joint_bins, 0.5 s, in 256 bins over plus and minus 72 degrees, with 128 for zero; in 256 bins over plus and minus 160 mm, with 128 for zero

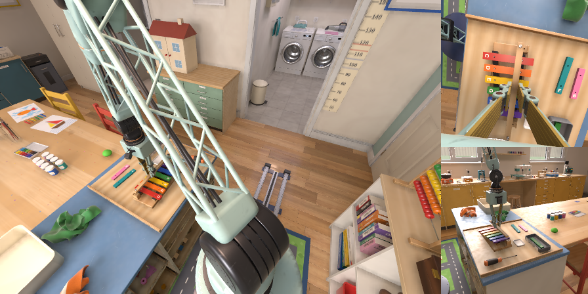R joints 21 46 121 -2 14 69, 633 -235 874, -1 -1 -100, 100 4 -1, 17. Torso joints 214. Camera 17 137 1648, 32 -65 -69, -90 -44 0

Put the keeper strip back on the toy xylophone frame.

127 130 125 129 129 128 0 128
